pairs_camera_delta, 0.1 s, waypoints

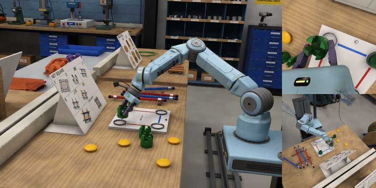R -92 72 1486, -58 82 3, -38 -30 87, 51. Camera 616, 4 -95 -31

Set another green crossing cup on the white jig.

position x=-1 y=-4 z=+18 rotation rx=+0.1 ry=-1.0 rz=-0.3 grip=-9
